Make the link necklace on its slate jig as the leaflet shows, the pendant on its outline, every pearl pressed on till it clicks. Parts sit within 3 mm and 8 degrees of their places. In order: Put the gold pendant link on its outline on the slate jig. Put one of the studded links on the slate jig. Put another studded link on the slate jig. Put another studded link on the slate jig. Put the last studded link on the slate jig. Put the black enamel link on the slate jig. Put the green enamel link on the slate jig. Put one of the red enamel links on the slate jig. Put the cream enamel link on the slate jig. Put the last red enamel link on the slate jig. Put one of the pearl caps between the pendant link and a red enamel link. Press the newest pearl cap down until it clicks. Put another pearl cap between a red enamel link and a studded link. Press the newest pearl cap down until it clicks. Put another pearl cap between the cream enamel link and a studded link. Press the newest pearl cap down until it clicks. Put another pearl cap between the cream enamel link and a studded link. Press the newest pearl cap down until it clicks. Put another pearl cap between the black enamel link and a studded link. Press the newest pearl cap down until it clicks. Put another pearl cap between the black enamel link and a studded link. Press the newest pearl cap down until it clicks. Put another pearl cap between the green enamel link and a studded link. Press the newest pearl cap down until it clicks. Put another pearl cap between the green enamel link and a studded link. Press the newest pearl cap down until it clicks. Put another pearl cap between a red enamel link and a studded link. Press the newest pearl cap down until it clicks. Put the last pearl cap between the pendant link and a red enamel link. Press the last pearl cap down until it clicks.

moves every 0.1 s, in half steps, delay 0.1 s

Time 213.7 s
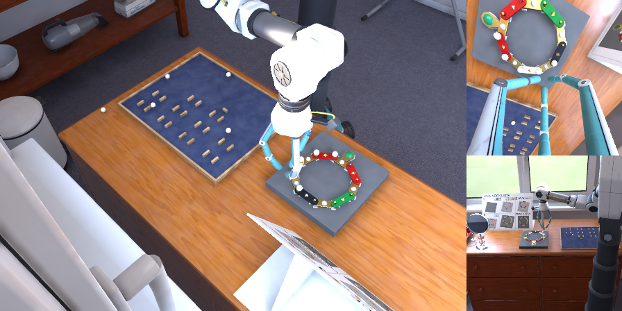C551 R526692393500600499424500435020t500484699i514508699m486508699e495630476

R418496605
R416496605
R416498607
R416498607
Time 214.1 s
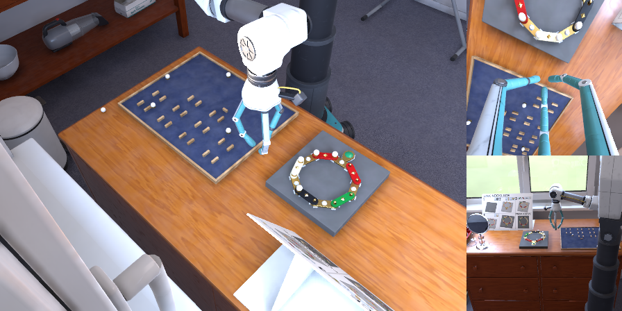C551 R512691410500600499424500435021t500483699i514508699m486508699e481632493

R418502605
R426512595
R437524579
R459534553
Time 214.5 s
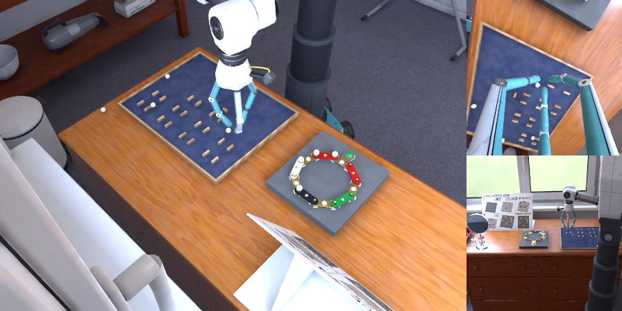C551 R498693427500600499424500435021t500483699i514508699m486508699e470630512

R479536530
R492526512
hold
hold
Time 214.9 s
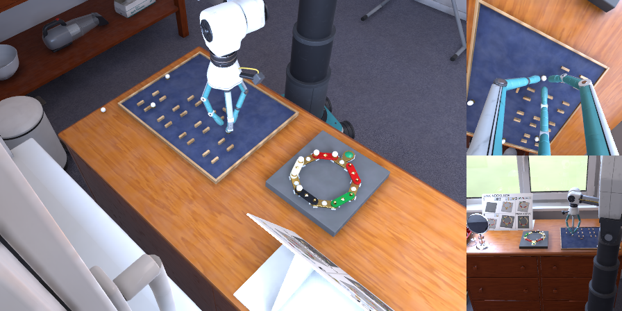C551 R494698432500600500424500435021t500483699i514508699m486508699e468630520

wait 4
R502500502
hold
hold
hold
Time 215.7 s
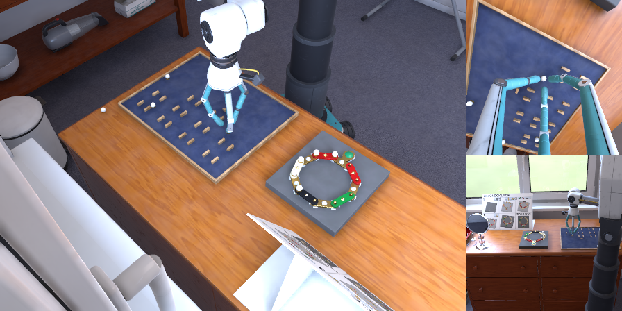C551 R494699432500600500424500435021t500483699i514508699m486508699e468630520

R504506502
R504514504
R504520504
R502518504
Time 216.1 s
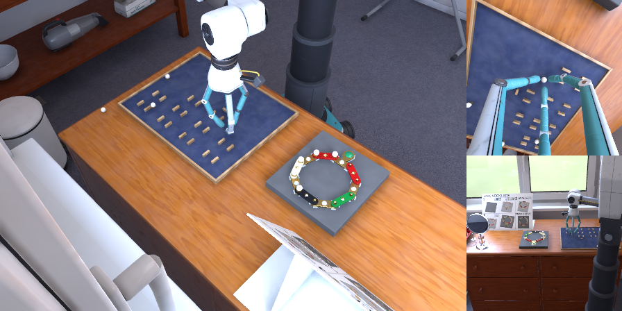C551 R494701432500600500424500435021t500483699i514508699m486508699e468630520

R502514502
R502510502
R502506502
hold
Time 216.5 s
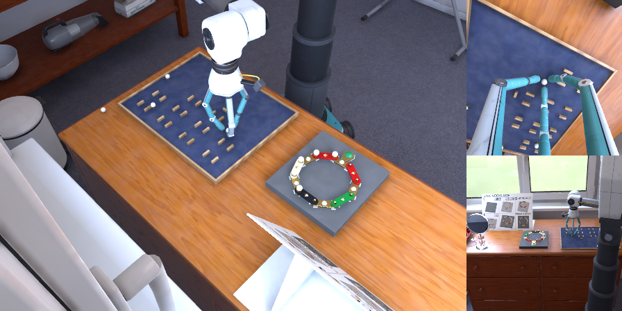C551 R494703433500600500424500435021t500483699i514508699m486508699e469630521

hold
Rt500502500i498499500m502499500
Rt500504500i496498500m504498500
Rt500504500m504498500
Rt500504500i496498500m504498500
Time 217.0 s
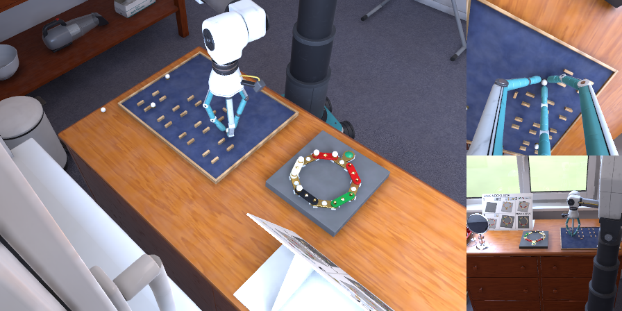C551 R495704433500600500424500435015t500486699i512507699m488507699e469631521

Rt500504500i496498500m504498500
Rt500505500i496497500m504497500
Rt500503499i496497498m504497498
Rt500507497i491494496m510494496
Rt500511495i485491493m515491493
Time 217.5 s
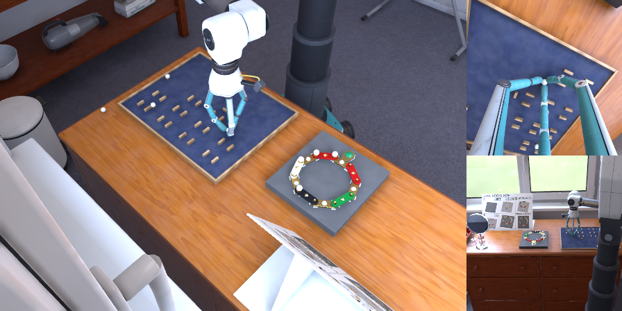C551 R495704433500600500424500435010t500489700i510506700m490506700e469631521

Ri486492494m514492494
R502494502
R502480502m514492494
R504460498t500509497e488492490
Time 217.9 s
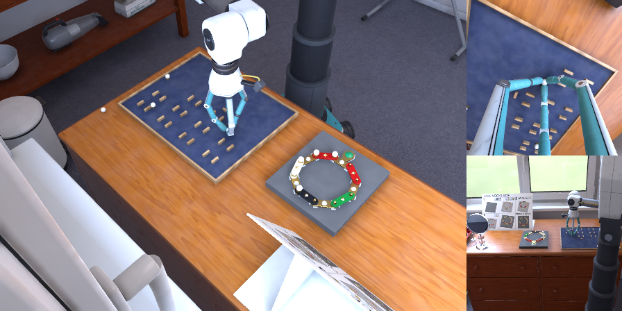C551 R495703433500600500424500435008t500490699i509506699m491505699e469631521

R518442480e493494468
R537432457e505498440
R559442431
R573458413
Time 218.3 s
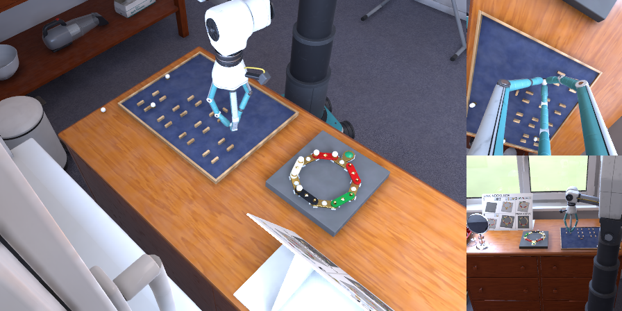C551 R497696430500600500424500435008t500490699i509506699m491506699e469630517

R580476403
R584486399
R586492399
R586496399
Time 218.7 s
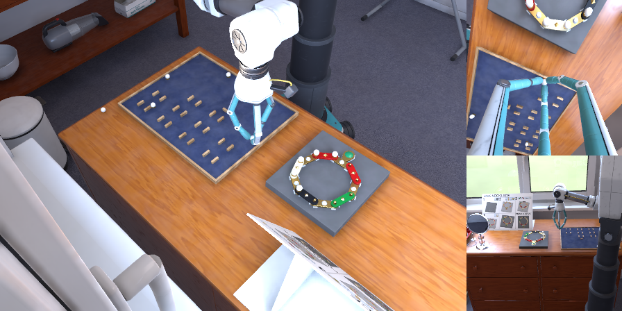C551 R512691411500600500424500435008t500490699i509506699m491506699e477632498

R586496399
R586496399
R586496399
R584496401
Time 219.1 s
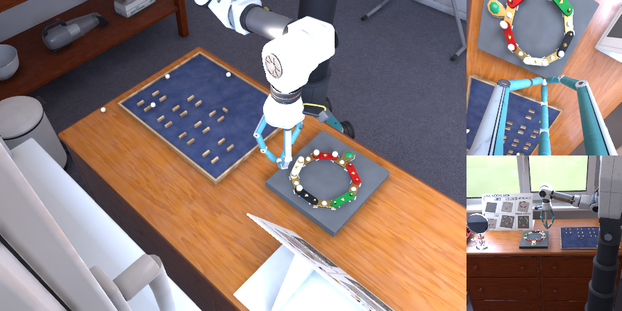C551 R524691396500600501424500435008t500490699i509506699m491506699e491631480

R578496407
R569500419
R549508443
R531516465
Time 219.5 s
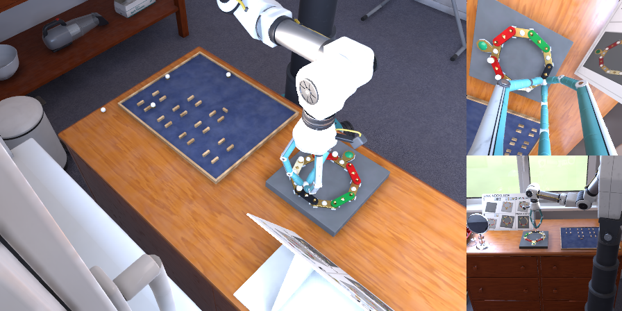C551 R538691379500600501424501435008t500490699i509506699m491506699e506626465

R516514486
R506508496
hold
hold
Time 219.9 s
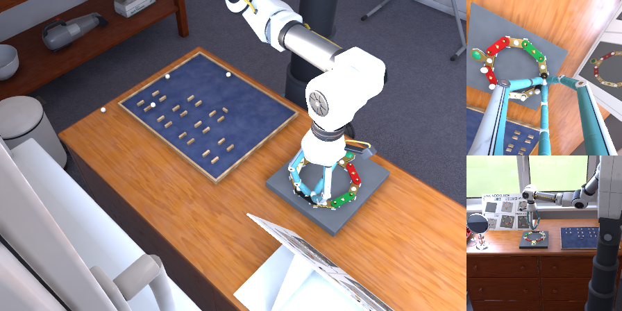C551 R542694374500600500424500435008t500490699i509506699m491506699e511624461

hold
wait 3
R500496504i485492493m515492493
hold
hold
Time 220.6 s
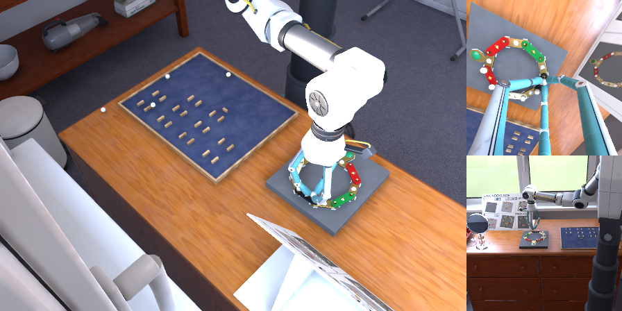C551 R542694374500600500424500435008t500490699i509506699m491506699e511624461

hold
R506502502
R510506500
R510510500e504494492
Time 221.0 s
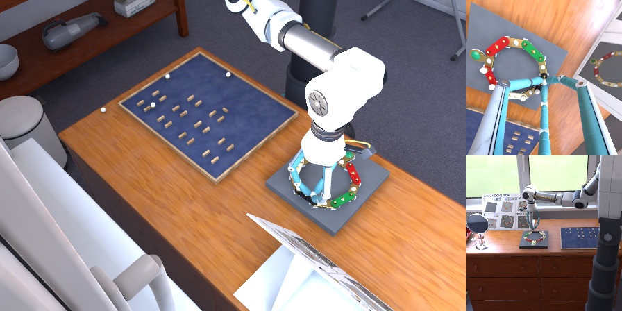C551 R542694374500600500424500435008t500490699i509506699m491505699e511624461

R508510502
R502510502
R502510504t500507498i489494496m511494496
Rt500502500i496498499m504498499
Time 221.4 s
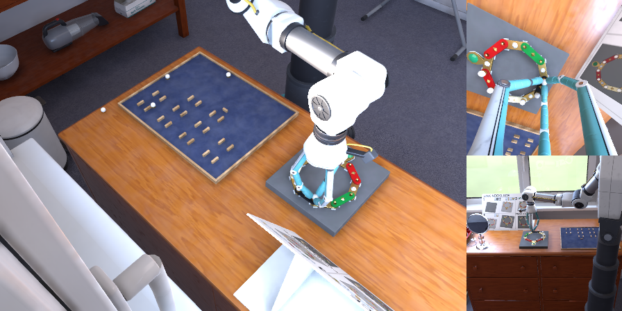C551 R543697374500600500424500435008t500490699i509506699m491505699e512624461

R502502504t500499500i501500500m499500500
Ri501501500m499501500
R500498502t500498499i501501499m499501499
Rt500498500i502501500m498501500
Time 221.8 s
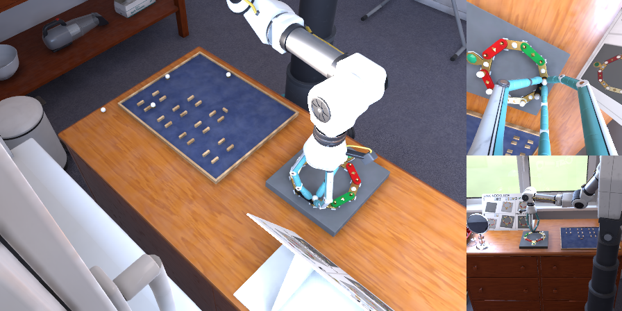C551 R543697374500600500424500435012t500488699i511507699m490506699e512624461

Rt500497500i502501500m498501500
Ri502501500m497501500
Rt500498500i502501500
Rm498501500
R500494502m501500500
R500486504t500504499i494496498m506497498
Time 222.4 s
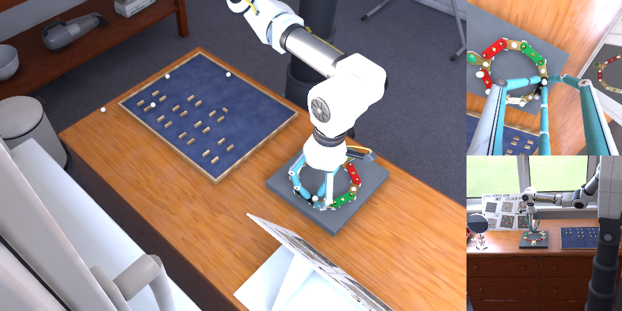C551 R543698374500600500424500435019t500484699i514508699m486508699e512624461

R502478504t500501501i499499501m500500501
R502478504t500502500i497498500m502498500
R500484502t500498501i503502501m497501501
R500490502i502501500
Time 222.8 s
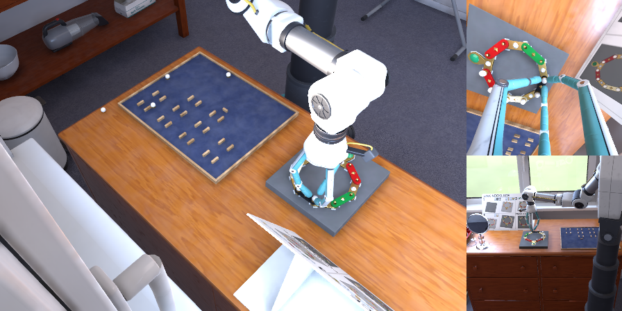C551 R543696374500600500424500435015t500486699i511507699m488507699e512624461

hold
hold
Rt500503500i498499500m502499500
Rt500505500i496498500m504498500
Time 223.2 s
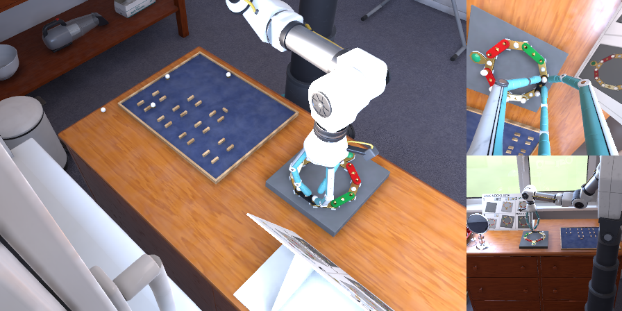C551 R543694374500600500424500435018t500485700i513508699m487507699e511623461

Rt500505500i496498500m504498500
Rt500505500i496498500m504498500
Rt500505500i496498500m504498500
Rt500505500i496498500m504498500
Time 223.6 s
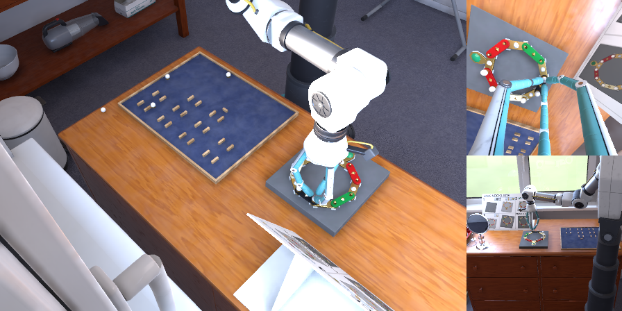C551 R543694374500600500424500435006t500492700i508505699m492505699e511623461

Rt500505500i496498500m504498500
Ri496497500m504498500
Rt500503499i498498499m502498499
R502498502t500506497i494496497m507496497
R502502502
R502506502t500506498i494496498
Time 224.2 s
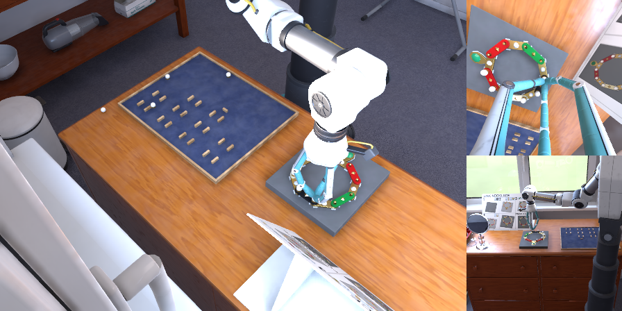C551 R543694374500600500424500435000t500495700i505504700m495504700e511623461

R500510504
R500512504
R500516504t500509497i489493495m511493495
Rt500508498i490493496m510493496
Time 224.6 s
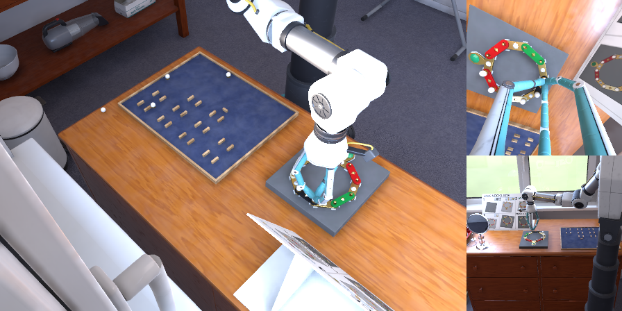C551 R543695374500600500424500435000t500496699i505504700m495504700e512623460

hold
Rt500507498i491493496
hold
hold
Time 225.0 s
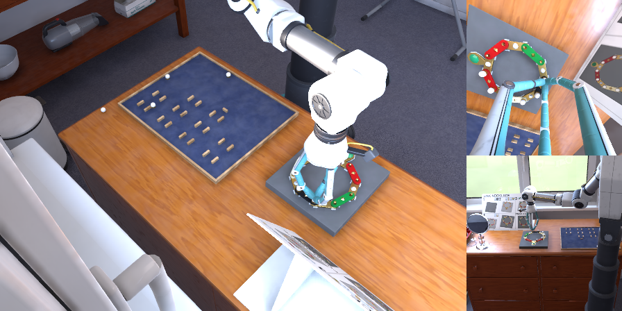C551 R543696374500600500424500435000t500497699i505504700m495504700e512623460

R496492506t500504499i495497498m505496498
R486474512t500500501i500500501m500500501
R457470531t500499500i501500500m499501500
R425472549t500493500i505502500m495502500
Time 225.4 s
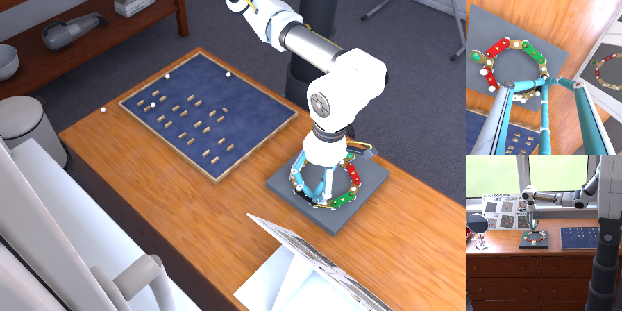C551 R543695374500600500424500435000t500496700i505505700m494505700e511624461

R397484568t500488499i509504499m491504499
R387490572e399516566
R385494572m496502500e397510570
R385496574i501500500m499500500e401502570
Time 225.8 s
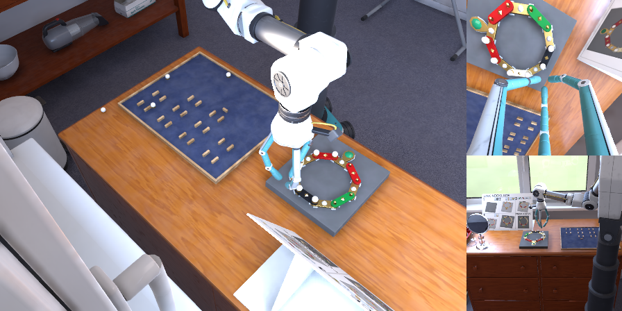C551 R525692385500600499424500435020t500484699i514509700m486509700e497628470

R383498574t500499501
R383496574
R383496574
R385496574
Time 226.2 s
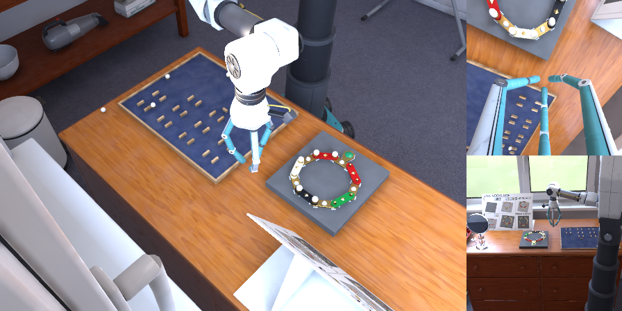C551 R505692397500600499424500435021t500483700i514508700m485508700e481628484

R383498574
R383498574
R383496574
R385496574
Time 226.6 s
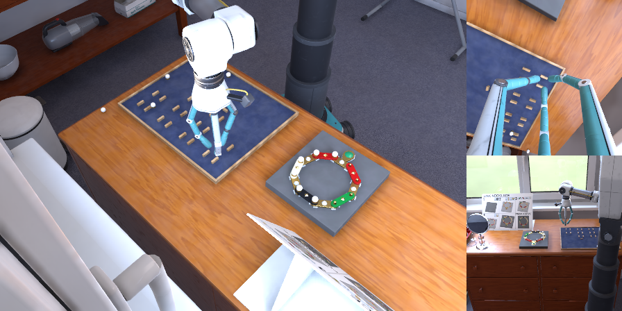C551 R485692409500600499424500435021t500483700i514508700m485508700e468626498

R385496574
R383498574
R383498574
R383498574
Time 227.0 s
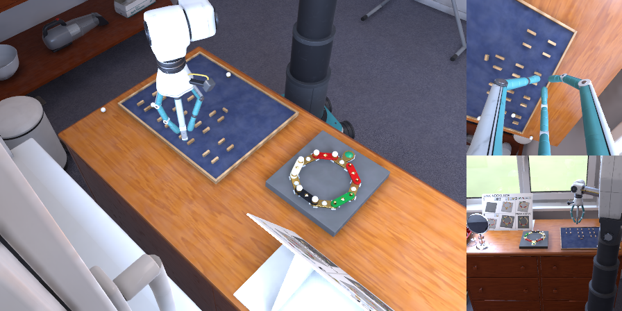C551 R465692422501600500424500435021t500483700i514508700m485508700e459622512

R383496574
R385498574
R385498574e473468558
R385498574e473468552
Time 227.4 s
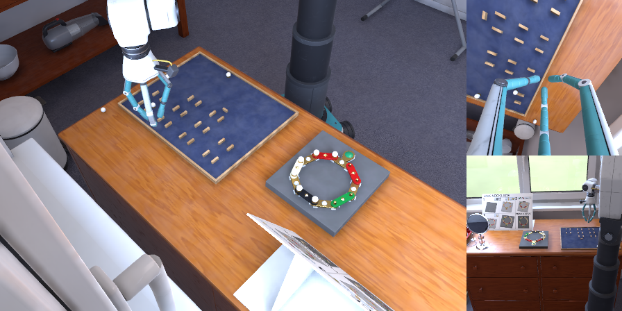C551 R445692434501600500424500435021t500483700i514508700m485508700e454618525

R383496572
R383498572
R385500572
R389506572
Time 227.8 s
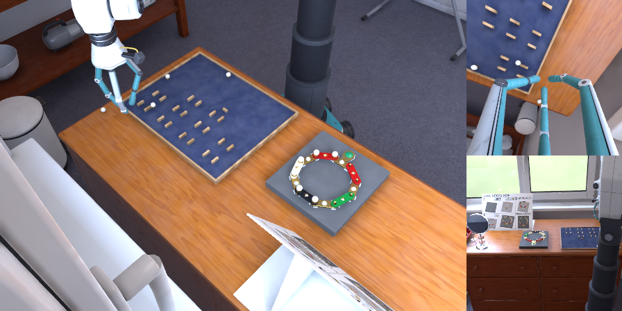C551 R425692446501600500424500435021t500483700i514508700m485508700e450612534

R403522564
R421536551
R449542533
R474540516
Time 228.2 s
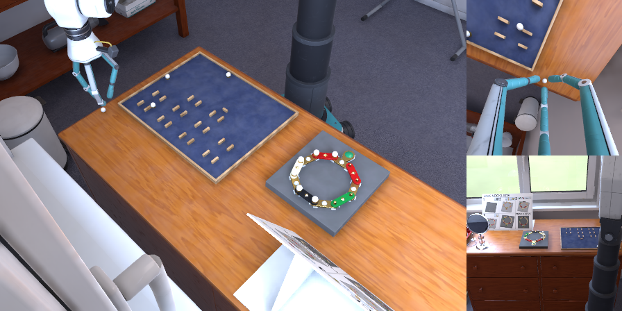C551 R410695455501600500424500435021t500483700i514508700m485508700e448609539

R492528506
hold
hold
hold
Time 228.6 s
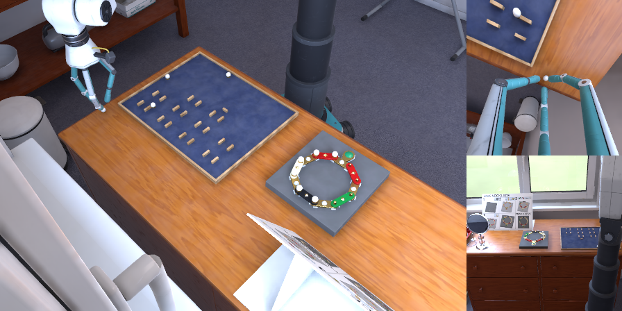C551 R406701458500600500424500435021t500483700i514508700m485508700e449610539

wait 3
R504498498
hold
hold
R504496500
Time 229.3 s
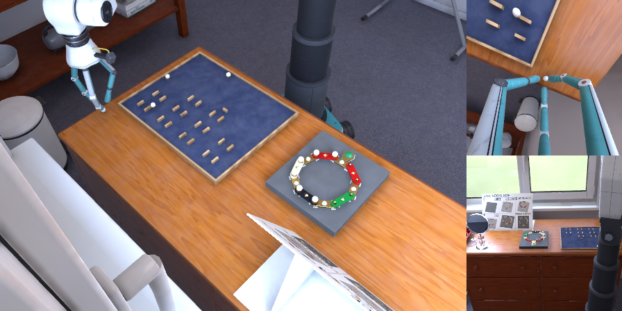C551 R406701457500600500424500435021t500483700i514508700m485508700e449610538

hold
hold
hold
R502506498
R502514494
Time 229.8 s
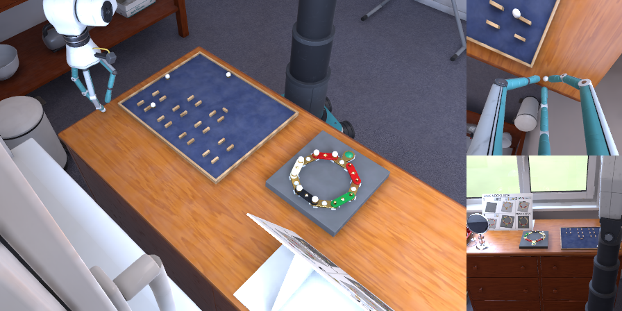C551 R406701457500600500424500435021t500483700i514508700m485508700e449610538

R502520494
R502520496
R502516498
R502512502
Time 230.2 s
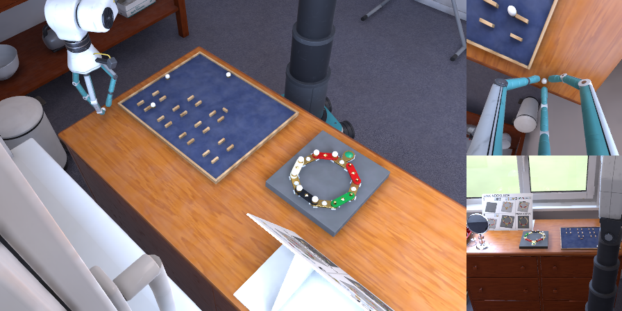C551 R406704456500600500424500435021t500483700i514508700m485508700e449611537

R502506502
hold
hold
Rt500504500i498498500m503498500
Rt500506500i496497500m505497500
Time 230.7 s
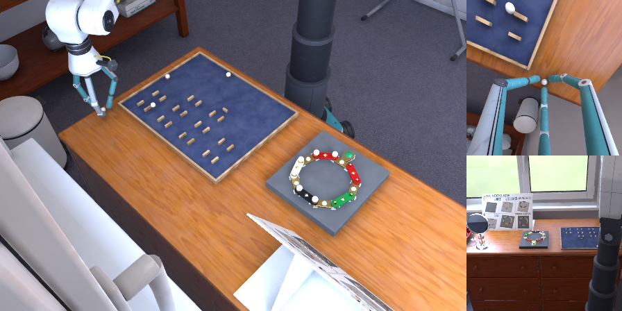C551 R406706457500600500424500435021t500483700i514508700m485508700e450612536

Rt500506500i496498500
Rt500506500i495498500m505497500
Rt500501500i495498500m505497500
Rt500504498i495497498m506497498
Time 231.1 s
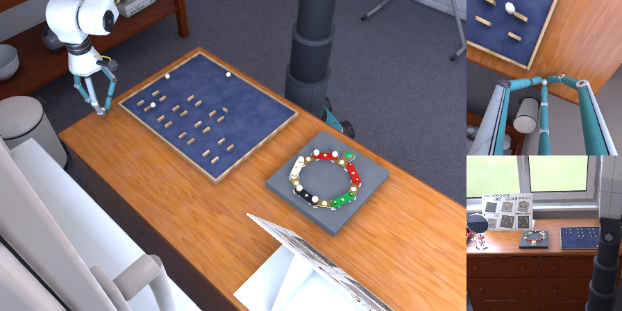C551 R406706456500600500424500435011t500489700i511506700m490506700e450612536

Rt500509496i489493495m511494495
Rt500513495i485491493m515492493
R504494500
R504478500t500511496
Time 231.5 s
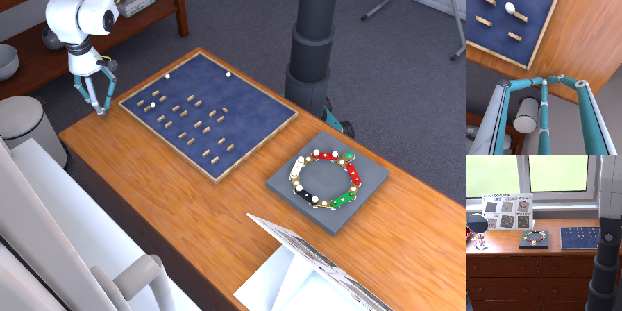C551 R406706457500600500424500435009t500490699i510506700m491505700e450612536

R508456498m515491493
R528436488
R552424471e490486498
R581434455
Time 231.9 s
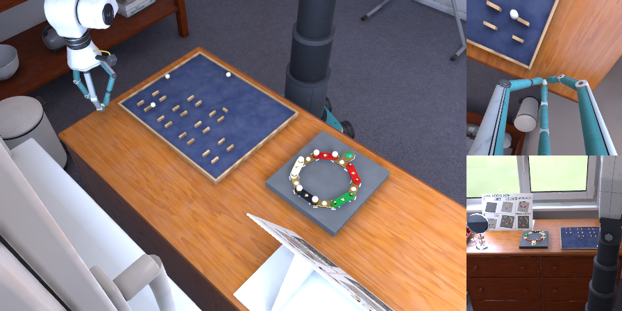C551 R407700456500600500424500435008t500490699i510506700m491505700e449611538

R601450444
R615472436
R619484434
R619492432
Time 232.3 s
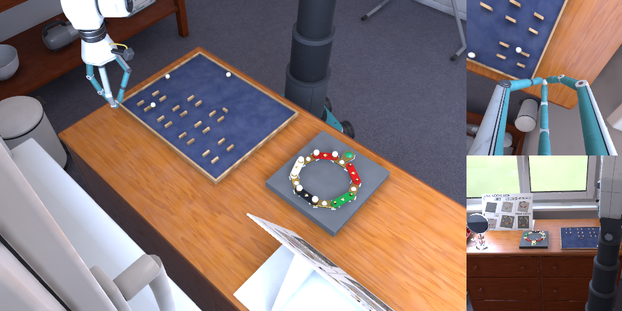C551 R420692449500600500424499435008t500490699i510506700m491505700e449611536

R621494432
R621496432
R621496432e517522434
R619496434e519520430
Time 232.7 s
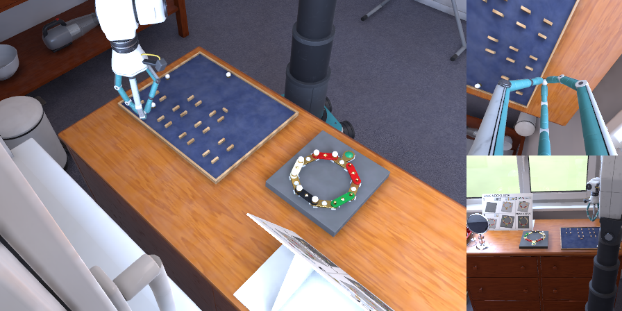C551 R443691435500600500424500435008t500490699i510506700m491505699e453616528

R619498434e523520426
R619498434
R621496434
R621496434
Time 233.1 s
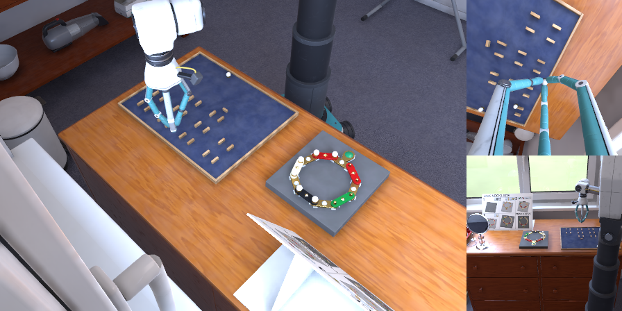C551 R463691424500600500424500435008t500490699i510506700m491505699e456620516

R621496434
R619498434
R619498434
R619496434
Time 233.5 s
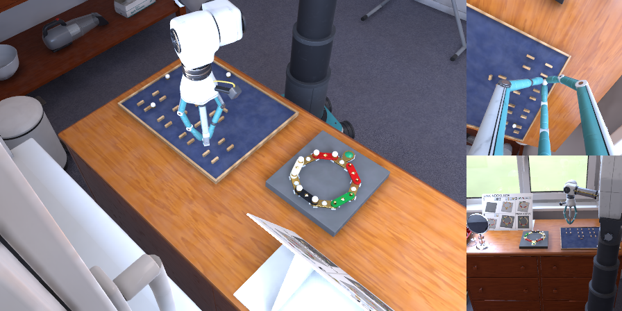C551 R483691412500600500424500435008t500490699i510506700m491505699e465624502

R619496434t500510497i485491493m515492494
R621496434
R619496436
R621496436
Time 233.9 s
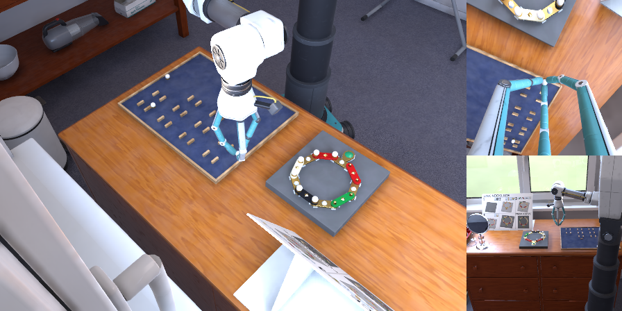C551 R503691400500600501424500435008t500490699i510505699m491505700e477628488

R619496436
R619496434
R619496434
R619494434
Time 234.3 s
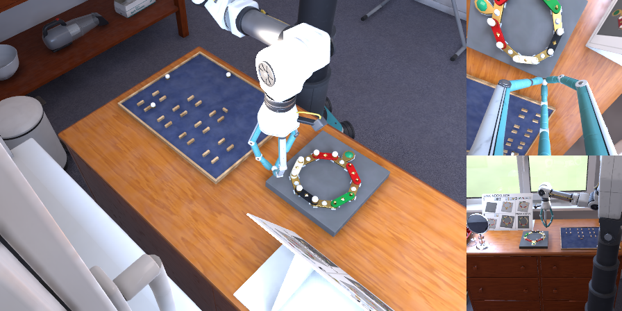C551 R521691390500600501424500435008t500490699i510505699m491505700e492628474

R617496436e593472428
R607496442
R593500450
R567508465
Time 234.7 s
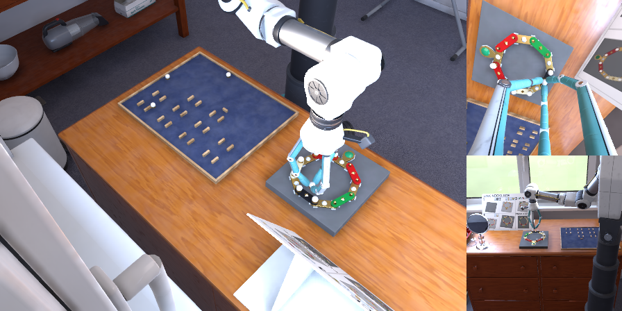C551 R543691377500600501424500435008t500490699i510505699m491505700e509624462

R542516479
R520514492
hold
hold
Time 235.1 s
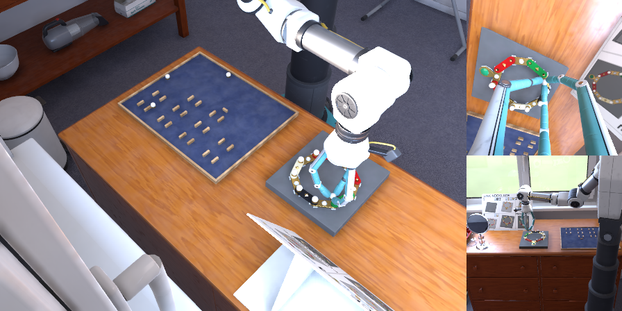C551 R552693372500600501424500435008t500490699i510505699m491505700e518621457

hold
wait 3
R500498504
R498498506
hold
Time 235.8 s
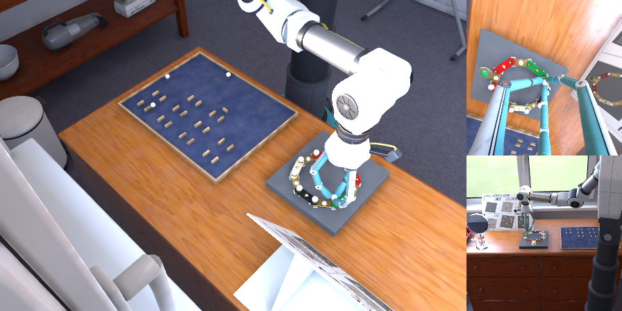C551 R553694372500600500424500435008t500490699i510505699m491505700e518621457

hold
hold
hold
R508500502
R514506502
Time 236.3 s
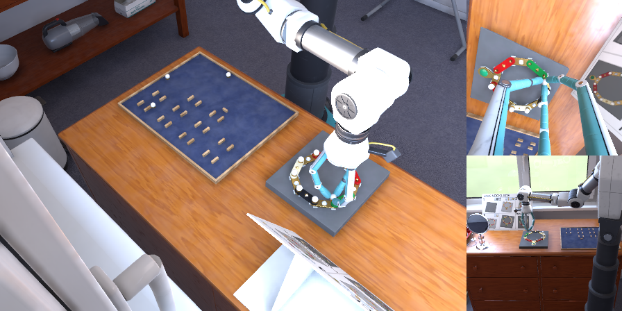C551 R552694372500600500424500435008t500490699i510505699m491505700e517622458

R514508502
R508510502
R504510502
R502510504t500508497i488494495m511493495
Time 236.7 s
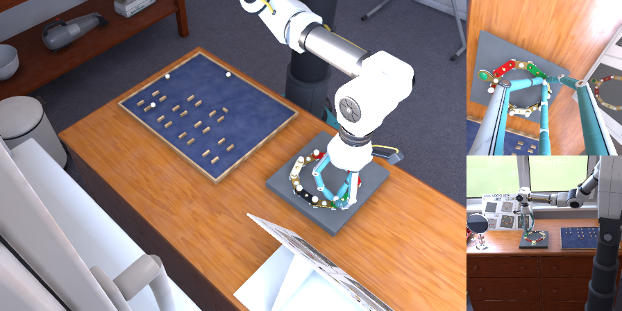C551 R554696372500600500424500435008t500490699i510505699m491505700e519621457

R502506504t500503499i496498498m504498498
Rt500499500i501500500m500501500
Rt500499500i501500500m499501500
R500498502t500498500i501500500m499501500
